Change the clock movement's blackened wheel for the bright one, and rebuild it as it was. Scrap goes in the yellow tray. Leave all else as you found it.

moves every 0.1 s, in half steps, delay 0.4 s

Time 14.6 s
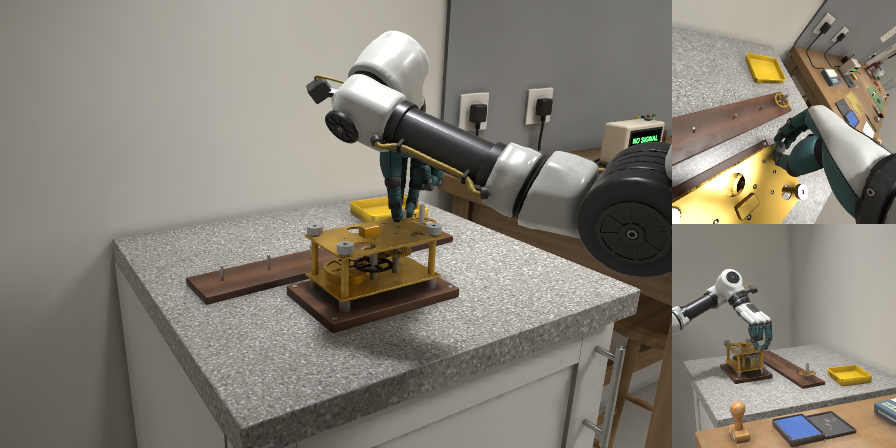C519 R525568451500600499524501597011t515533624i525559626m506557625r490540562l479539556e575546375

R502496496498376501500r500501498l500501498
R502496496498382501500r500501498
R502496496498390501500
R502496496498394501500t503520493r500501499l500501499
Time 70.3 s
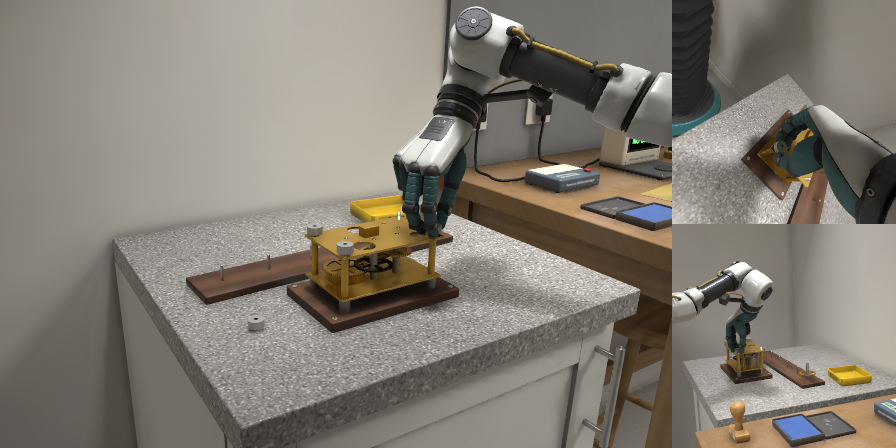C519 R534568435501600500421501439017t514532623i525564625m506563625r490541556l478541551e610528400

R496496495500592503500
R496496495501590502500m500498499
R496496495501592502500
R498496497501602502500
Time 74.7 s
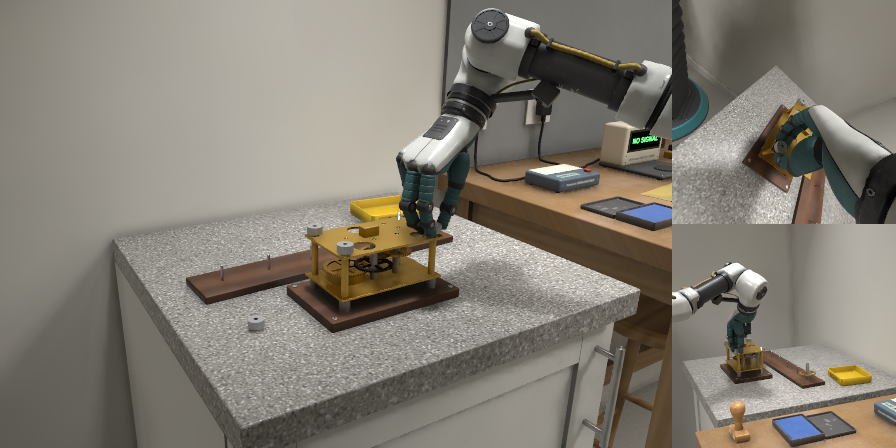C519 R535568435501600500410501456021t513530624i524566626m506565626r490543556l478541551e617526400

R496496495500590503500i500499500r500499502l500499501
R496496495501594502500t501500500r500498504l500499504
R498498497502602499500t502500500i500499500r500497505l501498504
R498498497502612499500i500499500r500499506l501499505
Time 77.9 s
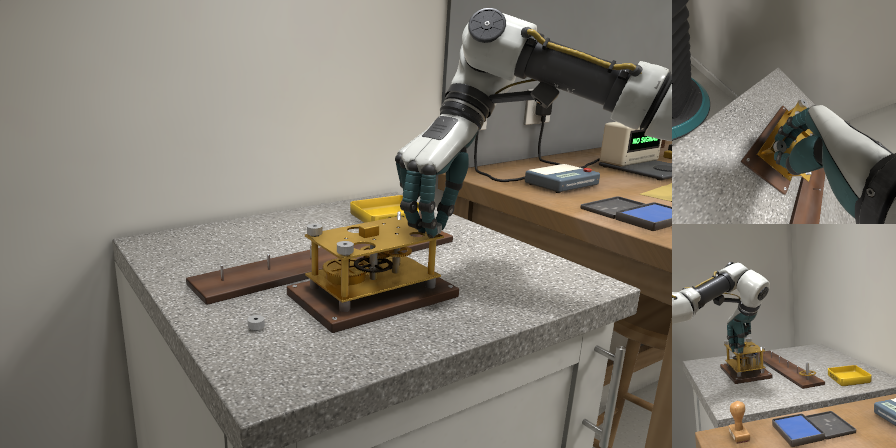C519 R534568435499600500433499426011t513534624i524561626m506559625r490542556l478541551e603529400

Rt503511497m500497499
Rt503512496m500496498
R502496496502516499500t502505499i499497499m500498499
R502496496502538499500t500499500i500501500m501500500
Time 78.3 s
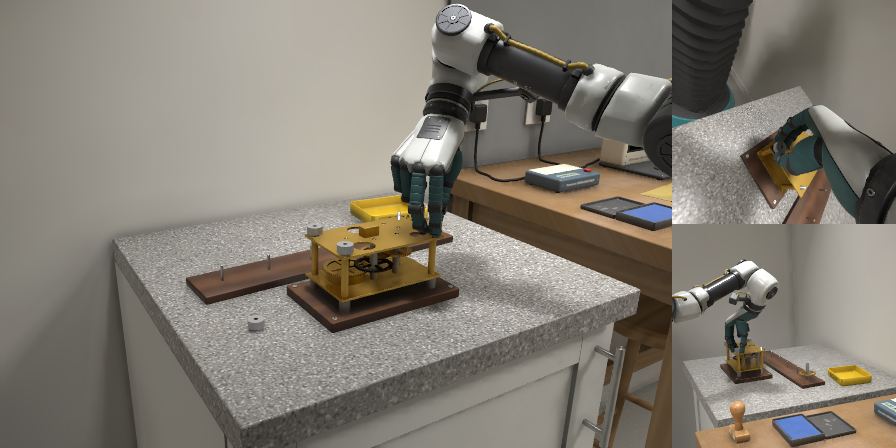C519 R533568435500600499448499415012t513533625i525560626m506559625r490543556l478541551e595529399

R505496496500568500500t500497500i500502500m500503500
R505496496500592500500t500496500i500504500m500504500
R505496496500606500500t501495500i500505500m500505500r500499502l500499502
R500496497501606502500t502497500i499504500m500504500r500499504l501497503
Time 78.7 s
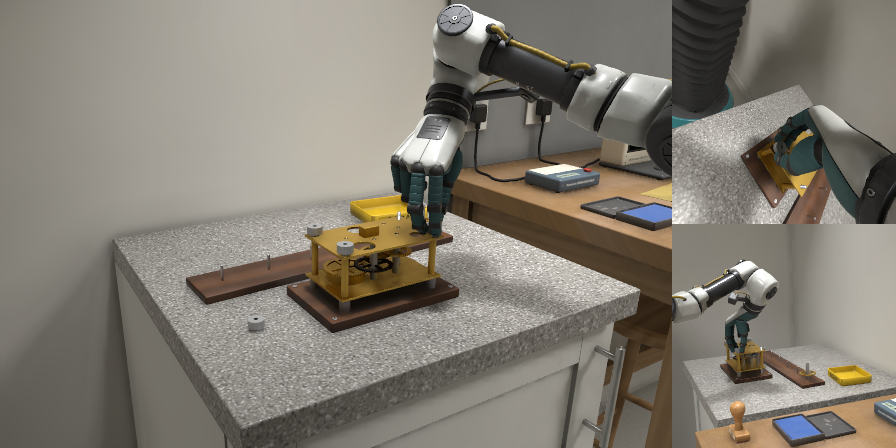C519 R533568435500600500440500420013t513533625i525561626m506560625r490543556l478541551e599530399

R498496497501598502500t502499500i499501500r500497505l501498505
R496496495501594502500r500499506
R495496494501592502500m500499500
R496496495502590503500r500501503l500500502
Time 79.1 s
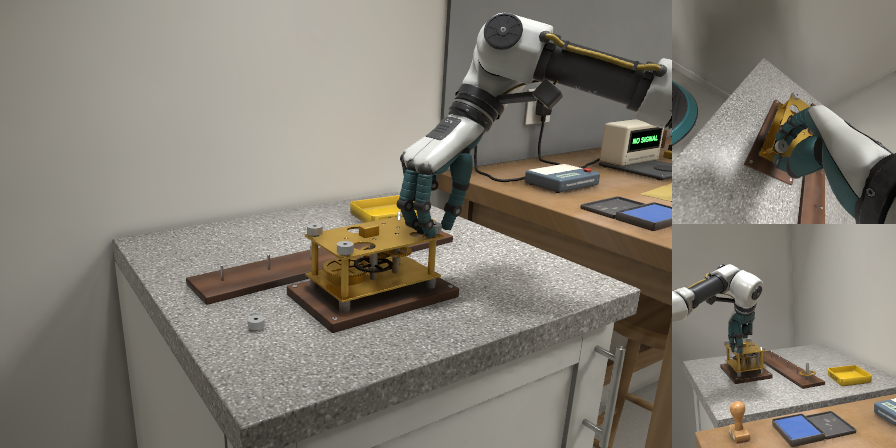C519 R535568435501600500405501470024t513528625i525566626m506566626r490542558l478540553e621525399

R496496495501592502500r500500502
R498496497501602502500r500500502l500500502
R498496497500612500500
R498498497500618500500l500500501
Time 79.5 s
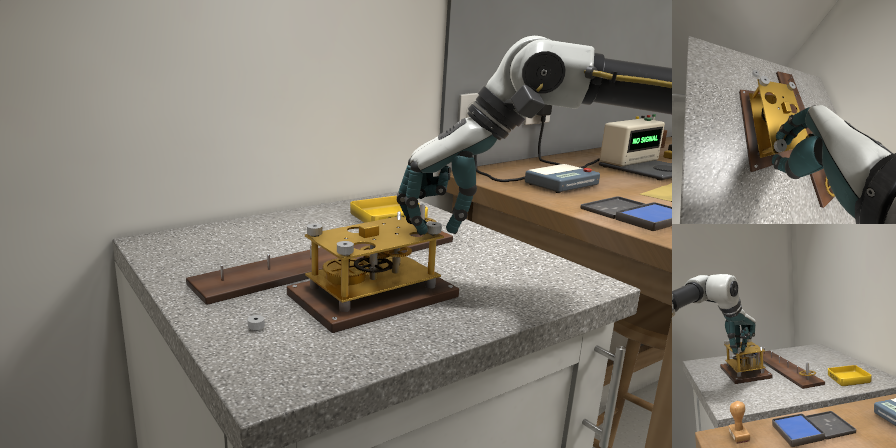C519 R534568435500600500404500529023t514528625i524566626m506566625r490541564l479539557e630526395

R498498497500622500500
R496498498500626497500
R495498496500630497500t501504500i500495500m500496500
R495498494500610497500t501506500i500494500m500495500
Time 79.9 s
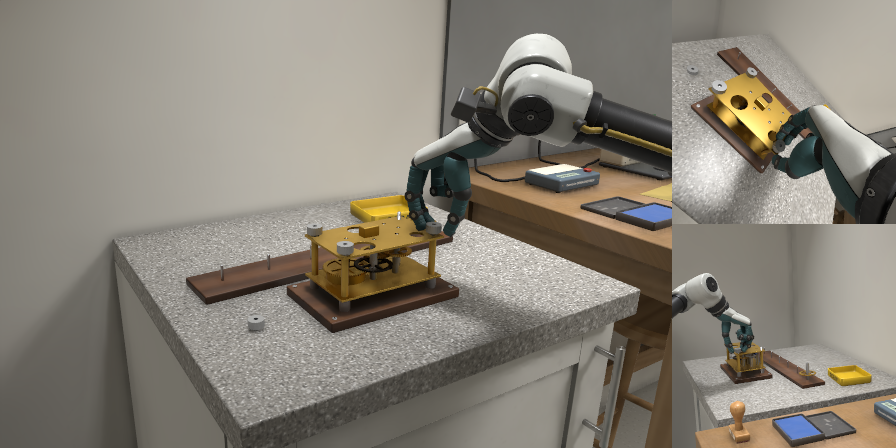C519 R534568435499600500446499584023t514528625i524565626m506566625r490541566l478539559e615547379

R496498495500584497500i500494500m500495500
R500498497499532498500t500505500i500498500m500495500
R502496499499480498500t500500499m500495500
R503498498499426498500t501503499i499496499m500499499
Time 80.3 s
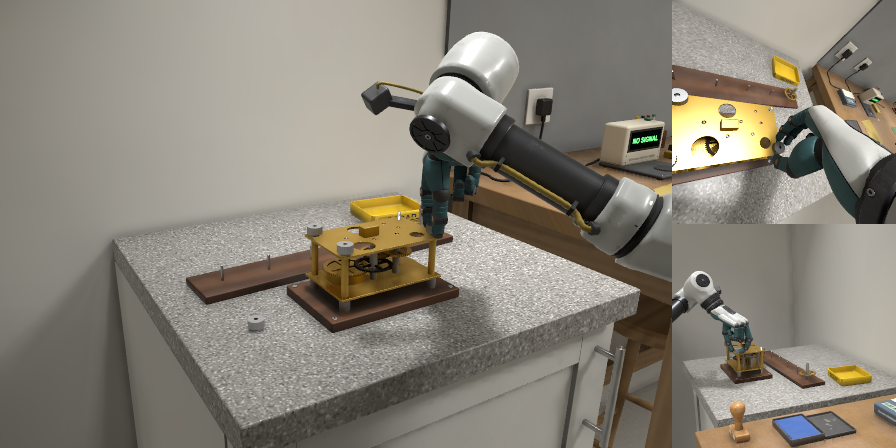C519 R534568435499600501523500597017t515531625i524562626m506563625r490541566l478539559e586554365

R503498498500392500500t501508497i499494498m500498498r500500499l501500499
R502496499500376500500t500513497i499492498m500498498r500500497l501501497
R500496497501374502500t500514496i499492497m500497498
R500496497500378500500m500497499r500500497
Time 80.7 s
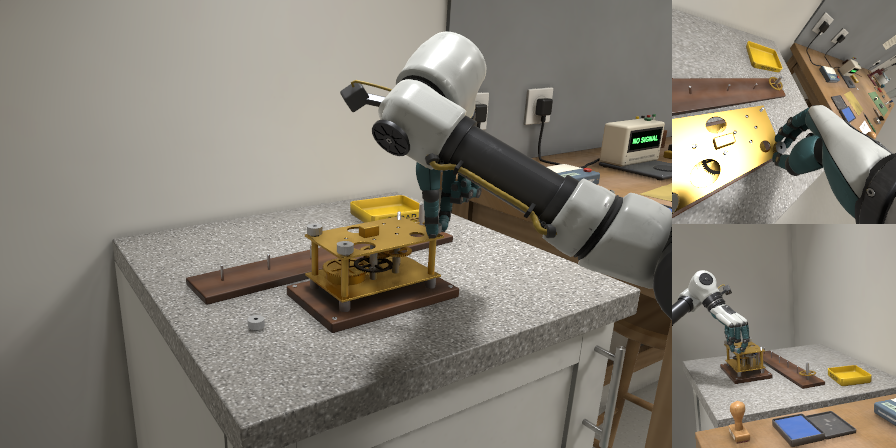C519 R534568435500600500521500598015t516531625i524561626m506559626r490541566l478539559e586554366

R500496497500380500500r500500497l500500498
R499496496498386501500i498491497l500500498
R499496496498396501500t500511497i498490497r500500497l500501498
R499496496498404501500
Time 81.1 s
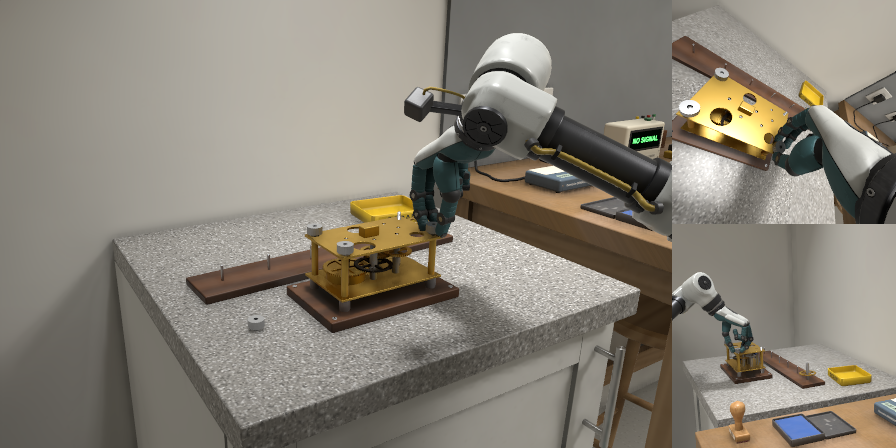C519 R534568435500600501444500583012t516533624i525561626m506559624r490541563l479540556e615547379

R500496497498408501500m500495498r500501497l500501498
R500496497498410501500
R502496499498410501500
R500496497498406501500r500501498l500501498
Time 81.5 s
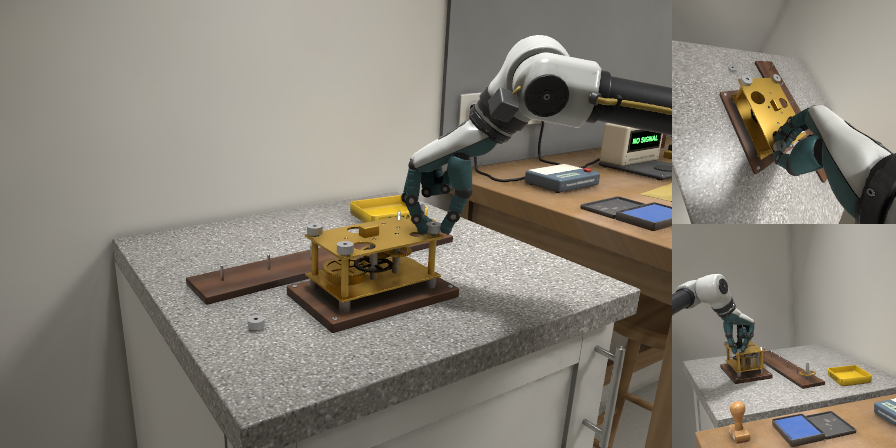C519 R534568435500600501404500528012t515534624i525561626m506560625r490541559l478541554e630526395

R500496497498396501500
R500496497500392500500
R500496497499402498500
R501496494499426498500t502508498i498493498m500495498r500501500
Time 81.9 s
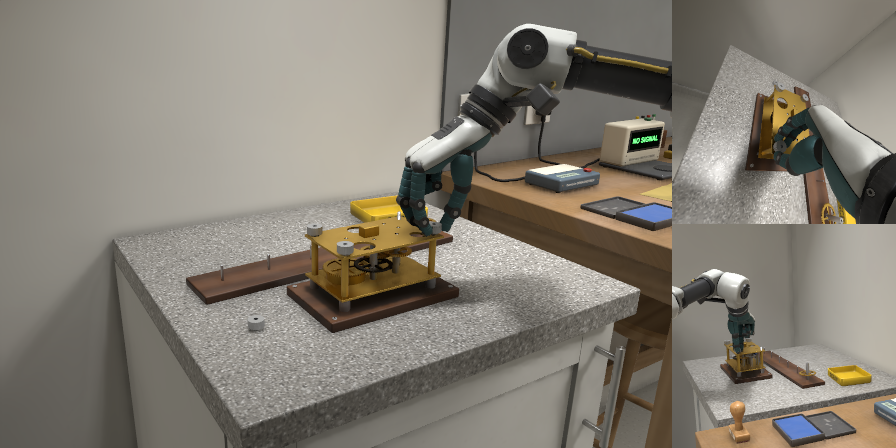C519 R534568435500600500405500470012t514534624i525561626m506561625r490542557l478541552e621525399

R502496496499478498500t501503499i499498499m500498499
R505496496500530500500t500499500i500502500m500502500r500499500
R505496496502574499500t500498499i500504500m500504500r500499500
R505496496502598499500t500496500i500505500m500505500
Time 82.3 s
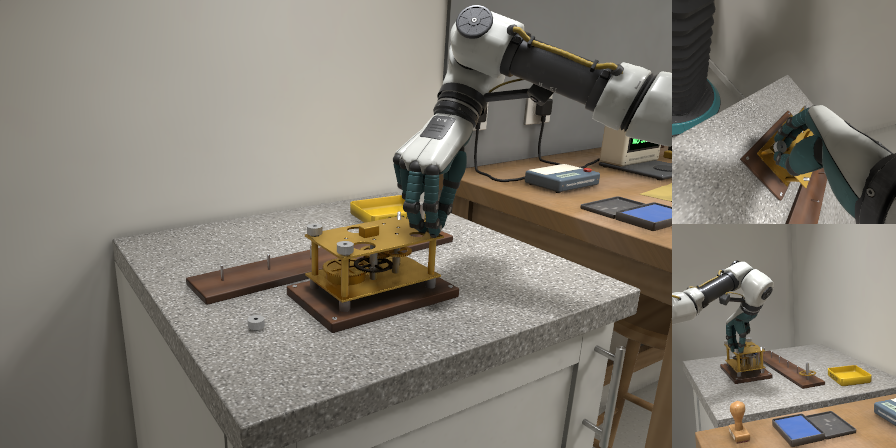C519 R533568435499600499440499420012t514533624i525560626m506560625r490542556l478542551e599529400

R502496496500606500500t500497500
R499496496501602502500
R496496495500596503500
R495496494500592503500
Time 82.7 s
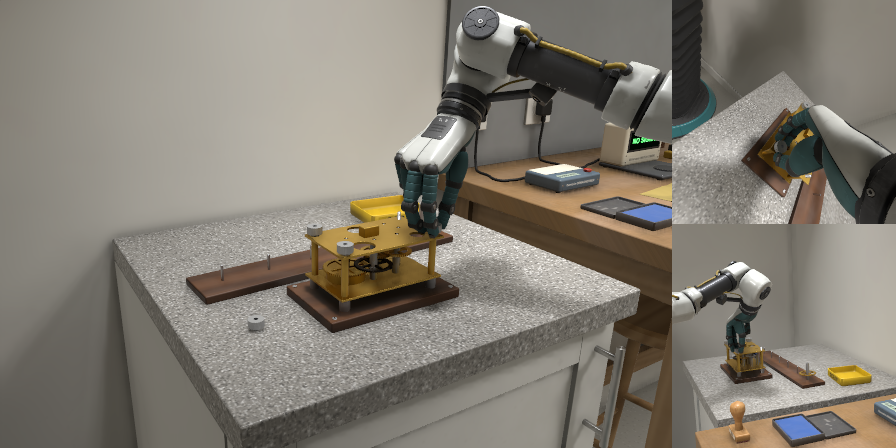C519 R534568435501600500416501445019t514531624i525564626m506565625r491542556l478542551e612528400

R496496495500592503500m500499500
R496496495501590502500r500499502l500499502
R498496497501596502500t501499500r500499506l500499503
R498498497502606499500i499499500l501498506
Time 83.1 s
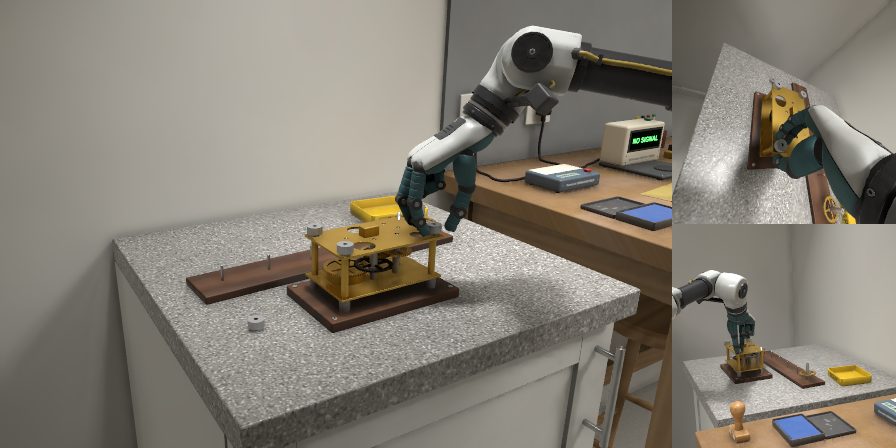C519 R535568435501600500400501506022t514529624i525566626m506566625r491542556l478542551e629523398

R496498498502614499500l500499504
R495498496500620500500r500500502l500500503
R498498497500622500500r500500502l500500502
R498498497499626498500
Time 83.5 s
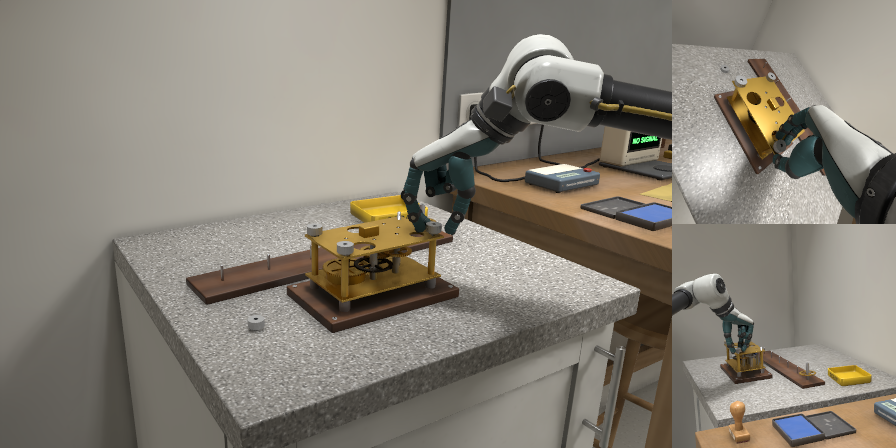C519 R535568435499600500423500564023t514529624i524566626m506565625r491541561l478541554e625537387

R496498495499624496500t500504500i500494500m500495500r499500503l501499503
R495498494499602496500
R496498495500572497500t500504500i500493499m500495500
R499498498500540497500t500504500i500498499m500495500
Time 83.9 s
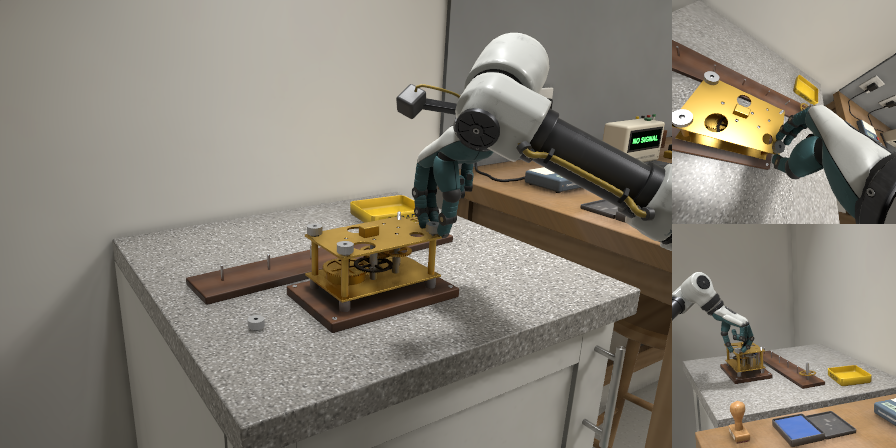C519 R534568435498600500492500600022t515528624i524565626m506565625r491541564l478540558e597554369

R500496497t501499500m500495500
Rt501501500i499498500m500499500
Rt502506499i499495499m500499499l500500499
Rt501510497i499494498m500498498r500500497l500500497
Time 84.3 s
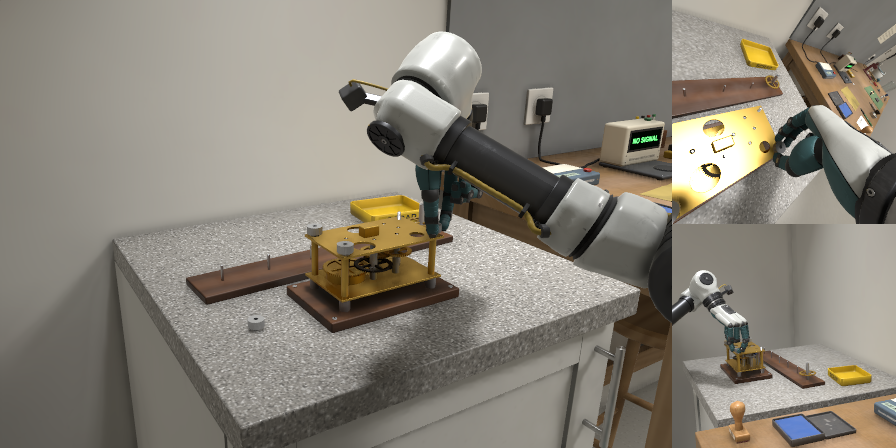C519 R534568435500600501544499590015t514531625i524561626m506560626r490541566l479539560e580553365

Ri499494498m500497498l501500497
Rt501509497i499493498m500496498r500500497
R498498497t502509498r500500497l501501498
Rl501500498
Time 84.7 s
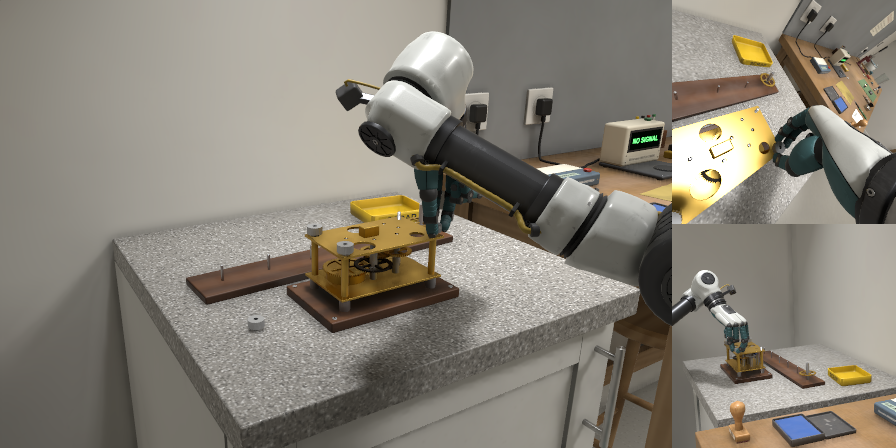C519 R534568435501600501545499589013t514532624i524561626m507559625r490541565l478539559e579553365

Ri498492498r500500497l500500498
Rt502510497m499495498r500501497l500500498
Rt502512497i498491497l500500498
Rr500501497l500501498
R499496498498484501500l500501498
R499496498498460501500r500501498
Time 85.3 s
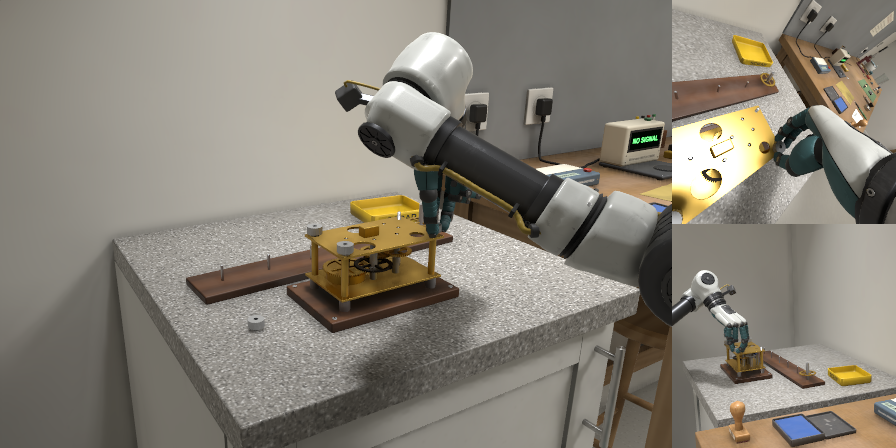C519 R534568435501600501545499589012t514533624i524561626m507558625r490540560l479540555e579553365

R500498497500424500500
R502498499501394502500r500501499l500501499
R502496499501376502500
R500496497500372500500
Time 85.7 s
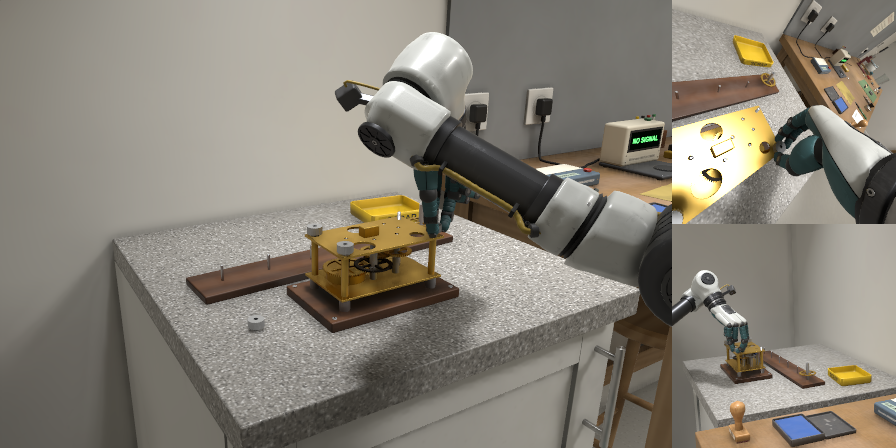C519 R534568435500600500535500594012t513533624i524560626m506558625r490542557l478541552e581553365

R499498496500374500500
R499498496498378501500
R499498496498386501500
R499496496498396501500
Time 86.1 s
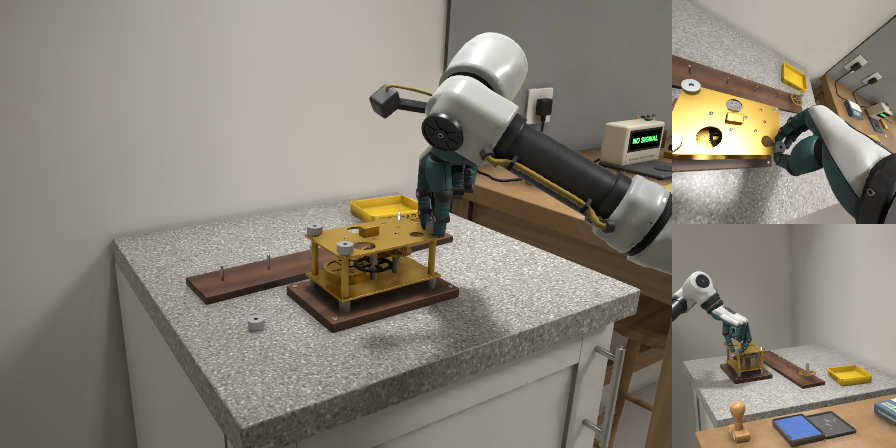C519 R534568435500600501472499596012t514533624i524560626m506558625r490542556l478542551e607551374

R499498496498406501500
R500498497498412501500
R500498497497412500500
R500498497497412500500
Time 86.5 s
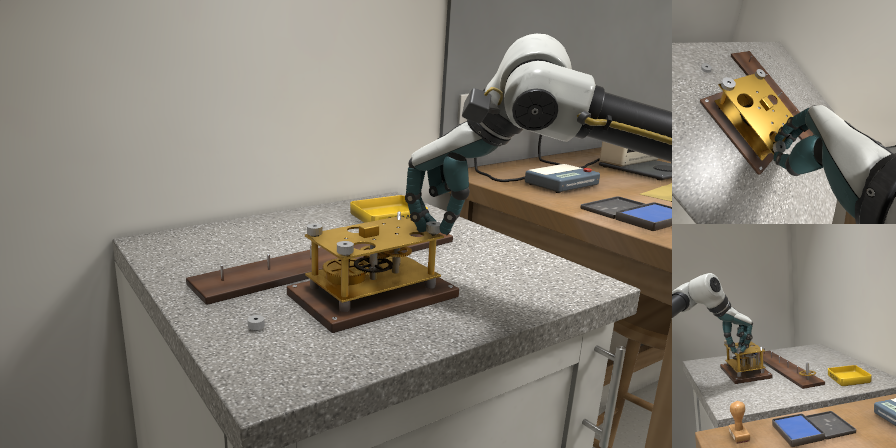C519 R534568435500600501412500548012t514533624i524561626m506558625r490542556l478542551e629530392

R500498497497408500500
R500498497500396500500
R500498497500392500500
R501496494500402500500
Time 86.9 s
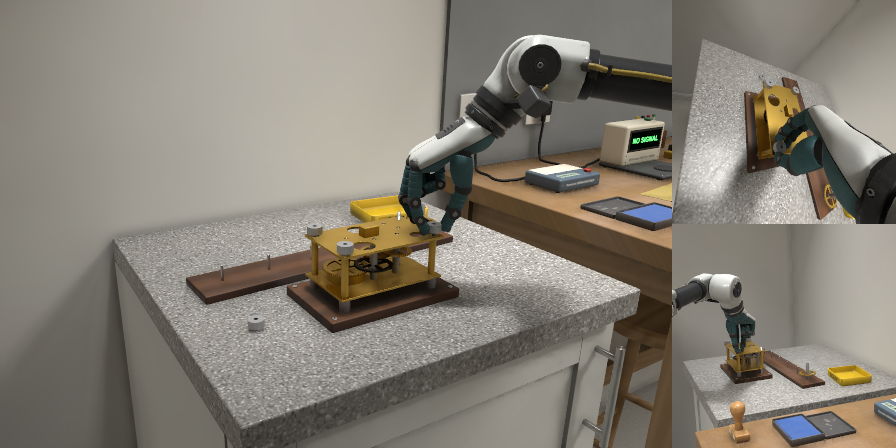C519 R534568435500600501400500492012t513533624i524561626m506558625r490542556l478542551e625524399

R501496494499426498500t502508498i499492498m500496499
R502496496499478498500t501503499i500498499m500499499
R505498496500530497500t500499500i500502500m500502500
R508498497502574499500t500498500i500504500m500504500
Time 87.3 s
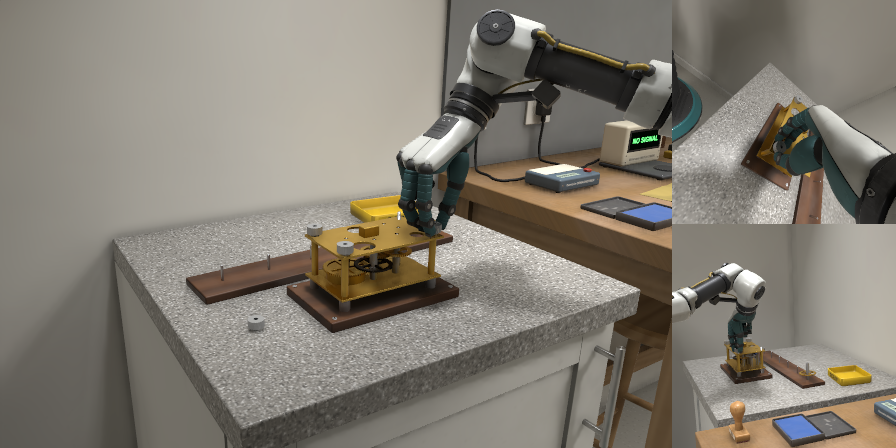C519 R533568435499600500426499432012t513533624i524561626m506558625r490542556l478542551e603529400

R505496496502598499500t500496500i500506500m500506500
R503496498500606500500t501496500i500504500m500505500r500500503l501498502
R500496497501602502500t501498500i499502500m500504500r500499504l500499503
R498496497501596502500m501503500r500500505l501498506
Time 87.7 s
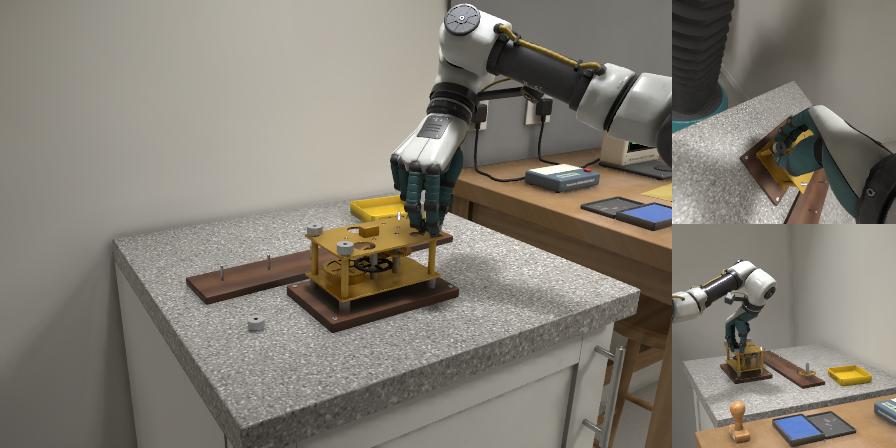C519 R533568435500600500432500427015t513531625i524561626m506560625r490542556l478542551e606529400

R495496496502592503500t501501500m501500500r500500504l500500504
R495496496500590503500i500499500r500500504l500500502
R496496495501590502500l500500502
R498496497501596502500
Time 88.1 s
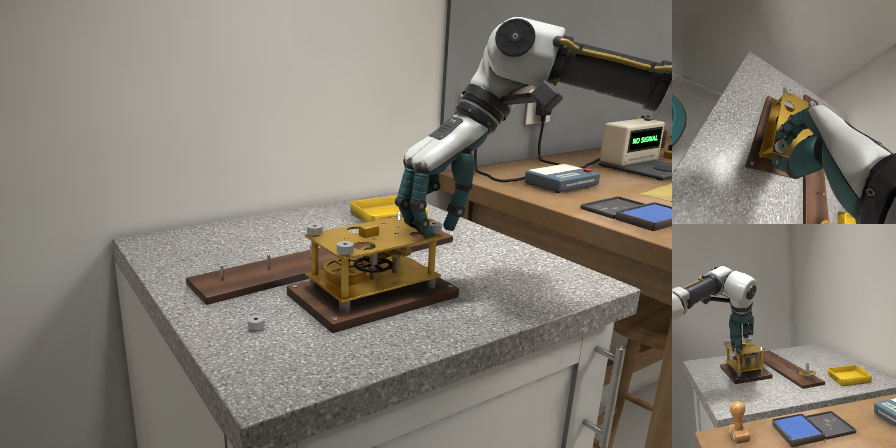C519 R535568435501600500401501484024t514528625i524566626m506566625r490542559l478540553e626523399

R498498497501606502500r500500502
R498498497500616500500r500499501l501500501
R498498497500624500500r500499501
R498498497500626497500r500499501
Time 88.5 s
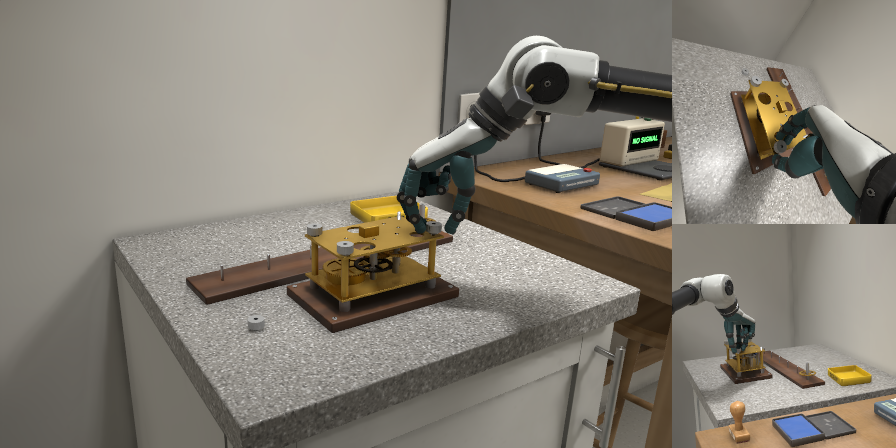C519 R534568435500600500409500542022t515528625i524565626m507566625r490542564l478540557e628532391

R496498495500630497500l500499501
R494498495499624496500t500506500i500494500m500495500
R495498496500600497500
R498498497500562497500t500506500i500493500m500495500
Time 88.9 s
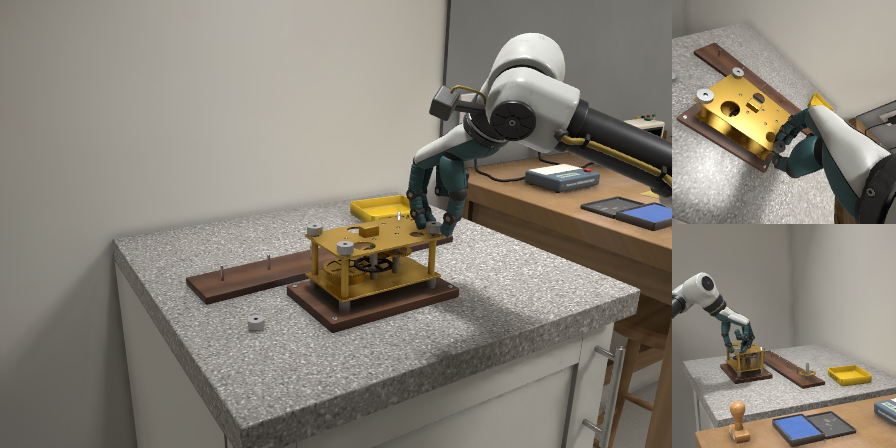C519 R534568435498600500463499593022t515528625i524565626m507566625r490541565l479540559e604552372

R500498497499506498500t501501499i500499499m500495500
R503498498499452498500t502505498i499496498m499499499
R503498498500408500500t502509497i499495498m499497498r500500498l500501498
R502496499500382500500t501514496i499493498m499496498r500500497l501500497
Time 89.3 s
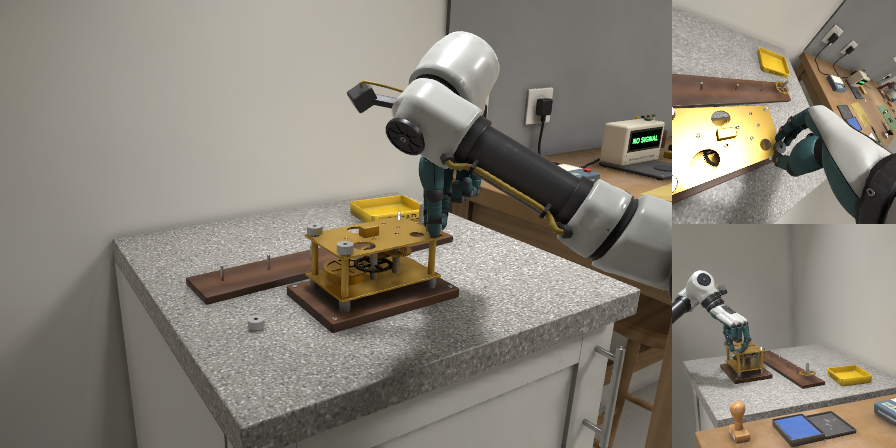C519 R534568435500600501535499594015t514532625i524561626m507562625r490540566l479539560e581553365

R502496499500372500500i499493498l501501497
R502496499500370500500i499492498m500497499r500500497l501501497
R500496497500376500500r500500497
R499496496498380501500l500500498
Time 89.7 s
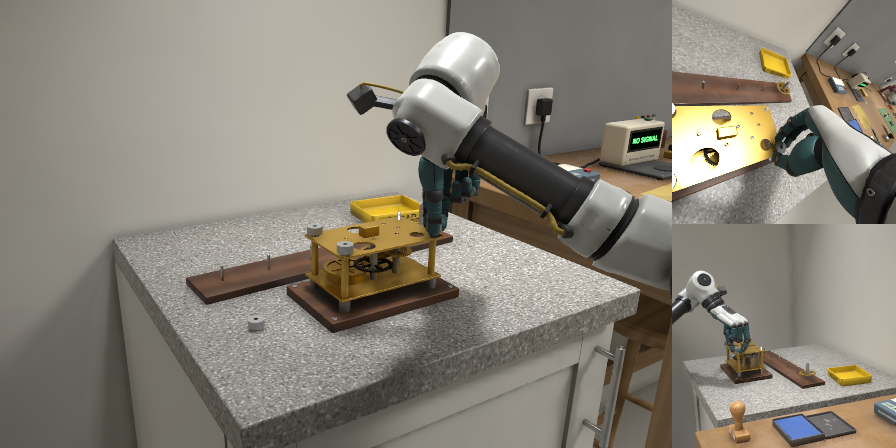C519 R534568435500600500502500600013t516532624i524561626m506560625r490540565l478539559e595554368

R498496497498390501500t499512496r500500497l500500498
R498496497498402501500
R498496497498408501500t500510497i497491497m500496498r500501497l500501498
R499496498498410501500
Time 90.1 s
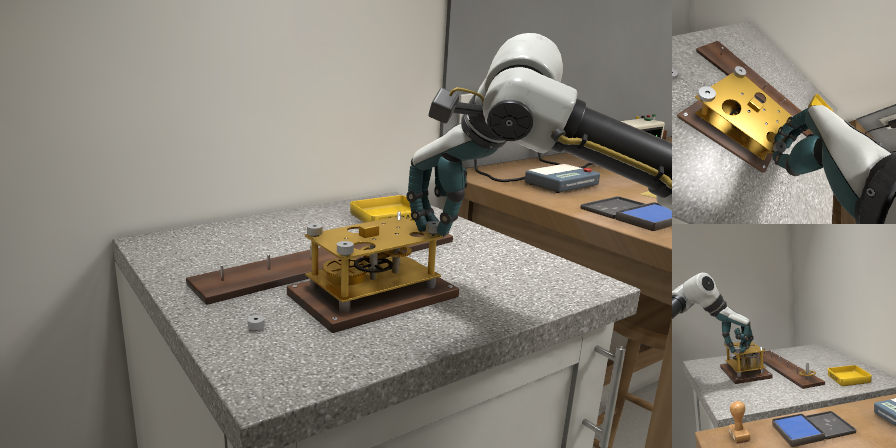C519 R534568435501600501428500569012t515534624i525561626m506560625r490540561l479540555e624538387

R499496498498412501500
R500496500498410501500t503511497m500495498r499501499l500501499
R499496498498400501500
R499496498500390500500
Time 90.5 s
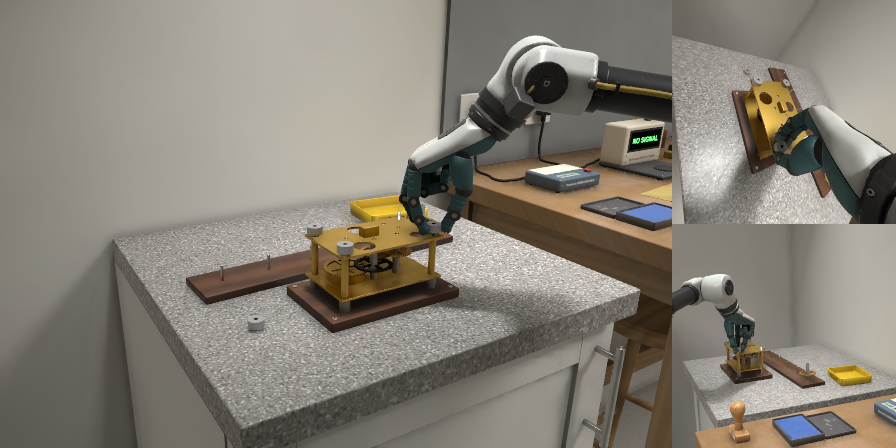C519 R534568435500600501401500512012t513534624i524560626m506561625r491541558l479541553e628523398

R498496497500396500500r500501499l500500499
R499496496500414500500
R499496496500442500500
hold
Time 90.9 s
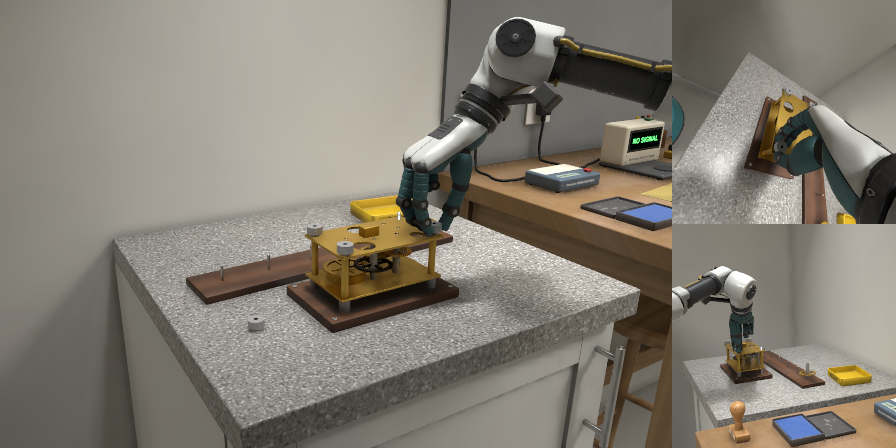C519 R534568435500600500412500452012t514534624i524561626m506561625r490542557l478542552e612528400

R502496496
R502496496502500499500t500513496m500498499
hold
hold
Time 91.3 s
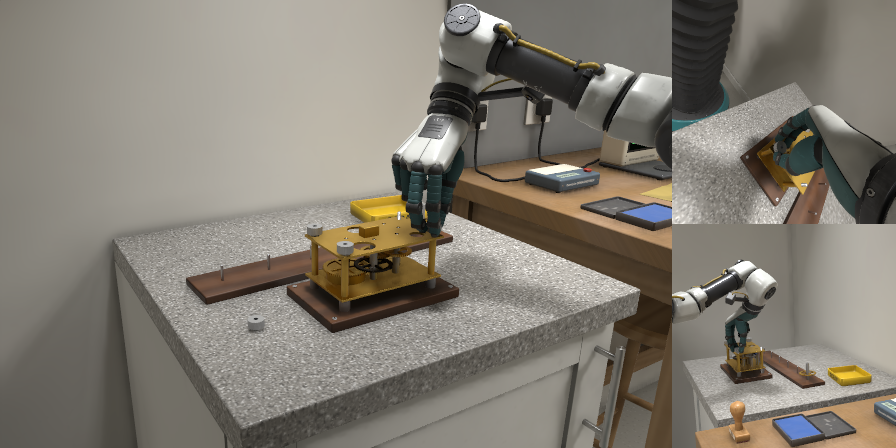C519 R533568435499600499447499415012t515533624i524560626m506559624r490543556l478542551e595529399

R500496497500524500500t501509497i499495498
R502496496500550500500t501502500i500498500m500499500
R503496498502580499500t500499500i500502500m500501500
R503496498502598499500t501497500i500504500m500504500
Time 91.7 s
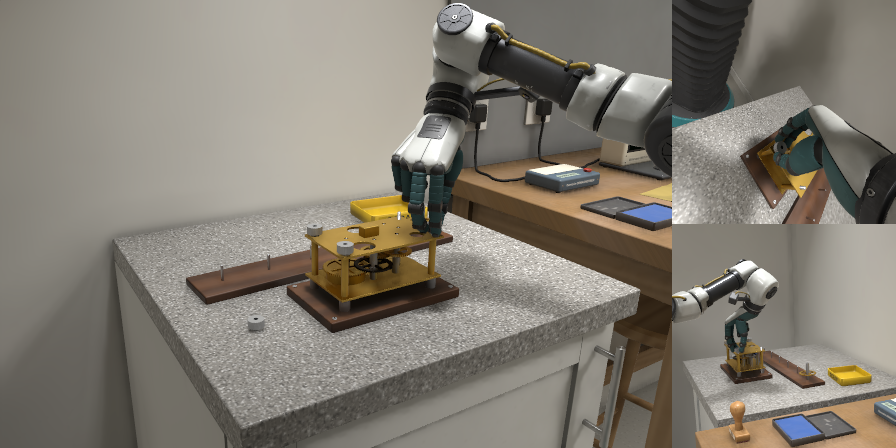C519 R534568435500600499448499415012t513533624i524560626m506560625r490543556l478542551e595530399

R503498498500604500500t501496500i500505500m500504500
R502496496501600502500
R499496496501594502500
R498496497501592502500
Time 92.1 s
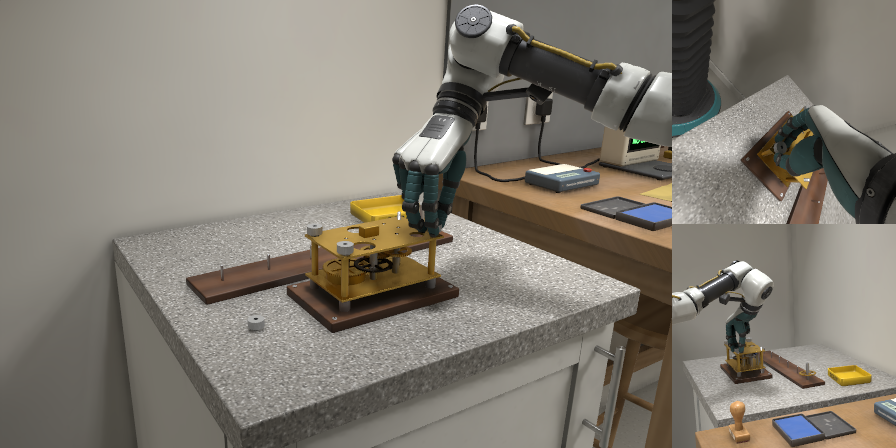C519 R534568435501600500421500439015t513531625i524561626m506561625r490543556l478542551e612528400

R498498497501590502500
R498498497501590502500m500499500r500500503l500499503
R498498497500596500500t501500500m501500500r500499504
R498498497500606500500r500497504l501498506
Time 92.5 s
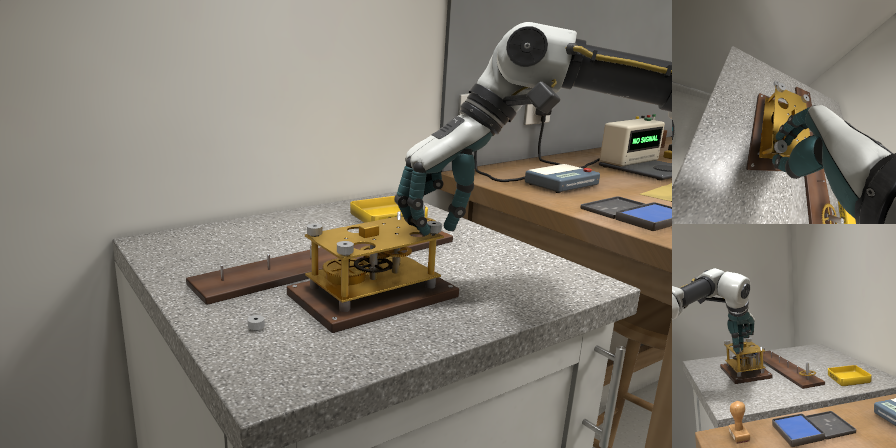C519 R534568435501600500400501499022t514528625i524565626m506565625r490543556l478542551e629523398

R498498497500616500500i500500499m500501500r500498505l501499504
R498498497502620499500r500499505l500500503
R498498497499622498500r500500504l500500502
R498500497499628498500
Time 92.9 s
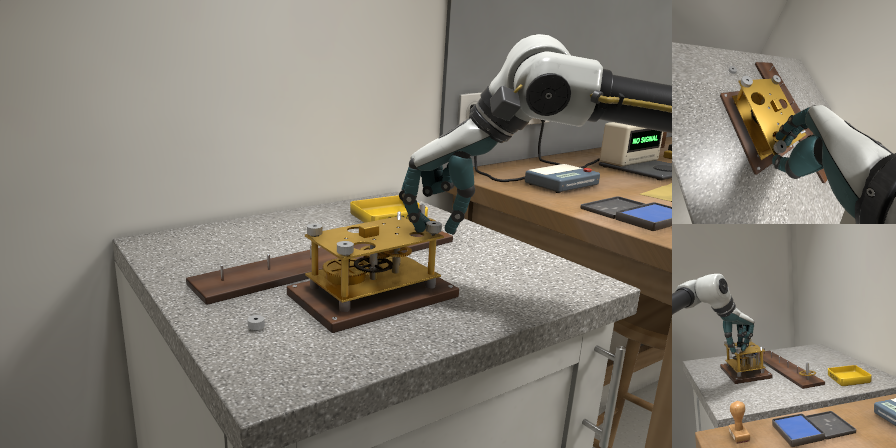C519 R534568435500600500418500557022t514528625i524565626m506564625r490542559l478541553e625537387

R498498497500622497500t500506499i500496500m500496500r500500502l501499502
R496498495499602496500t500506499
R496498495499566496500t500505500i500496500m500496500
R498498497499512498500t501499500i500496500m500496500
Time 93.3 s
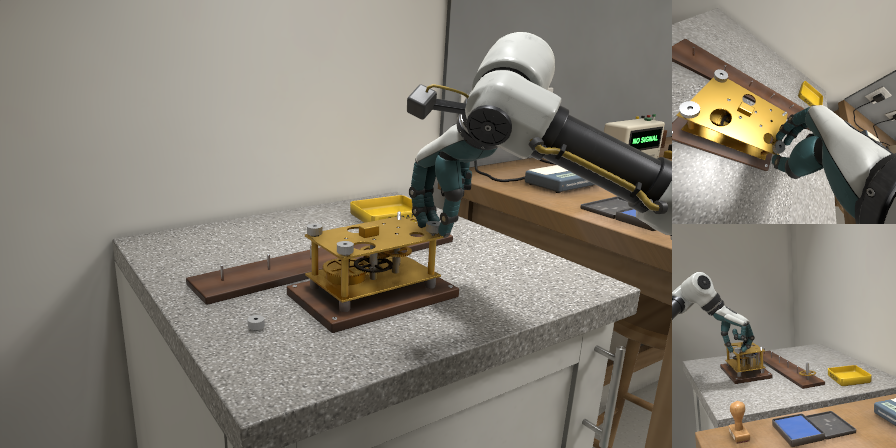C519 R534567435498600500482499598023t515528625i524565625m506565625r490540565l478540558e597554369

R500498497499460498500i500501500m500496500
R503498498500412500500t501503500i499500500m500500499
R503498498500384500500t501508498i499498499m500499499r500500498l500500499
R500496497500374500500t501512497i499495498m500497498r500500497l500500497
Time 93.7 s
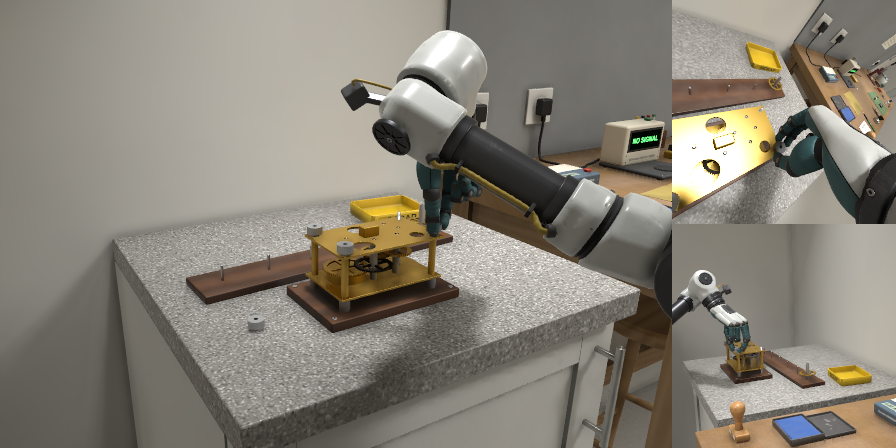C519 R534568435500600501539499592015t514532624i524562625m506561625r490540566l479539559e581553365

R500496497500376500500t501512496i499494498l501500497
R499496498498380501500r500500497
R498496497498382501500t500510497i499493498r500500497l501501497
R498494497498390501500
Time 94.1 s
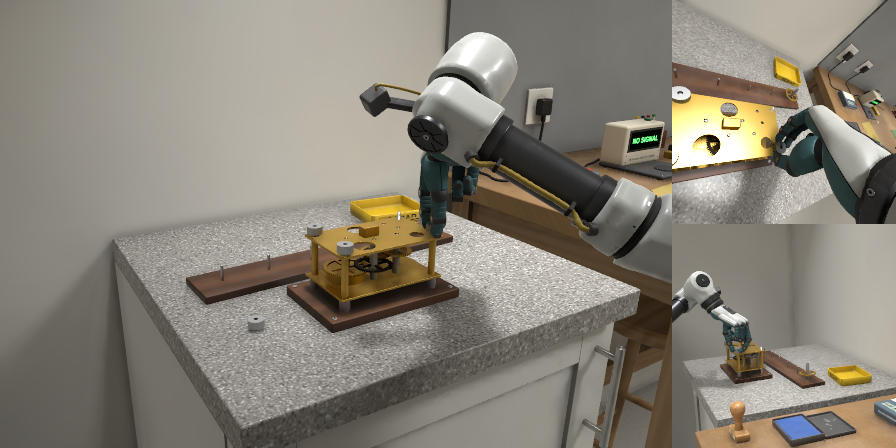C519 R534568435500600501483500599014t515532624i524562625m506560624r490540565l479539559e603553372

R498494497498400501500m500497499r500500497l500500498
R498494497498408501500r500500497l500500498
R498496497498412501500
R499496498498410501500
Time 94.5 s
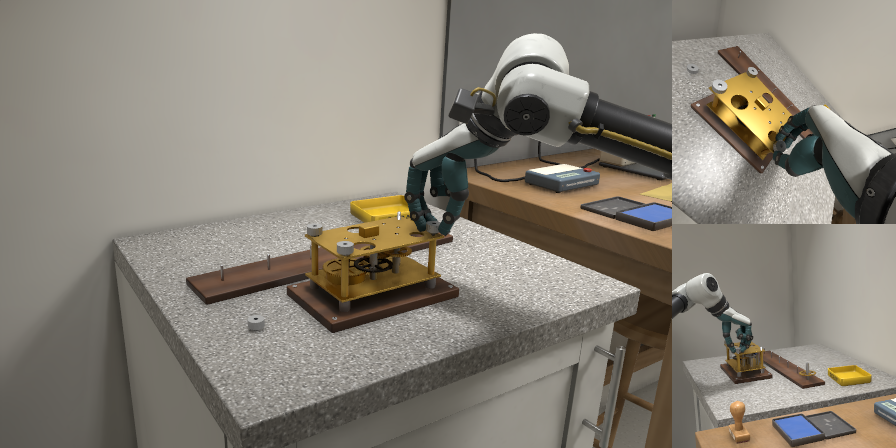C519 R534568435501600501418500558012t515534624i524562625m506559624r490540561l479540555e627533390

R499496498498410501500m500496498r500501498l500501499
R499496496498404501500
R499496496500394500500t502508498l500501499
R499494496500394500500t502507498i499494498m500497499r499501499l500501499
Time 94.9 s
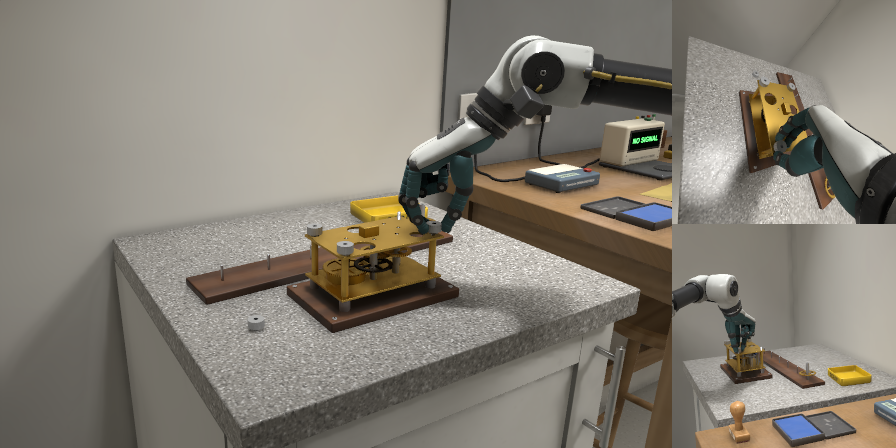C519 R534568435500600501400500500012t514534624i524562625m506560624r490540559l479540553e626523398

R499494496500410500500t502509498m500496499
R501494494500448500500t501505498i499497499m500498499r500501500
R504496495500498500500t499501500i500500501m500501500r501499500l500499501
R505496496502548499500t499499499i500503500m500503500
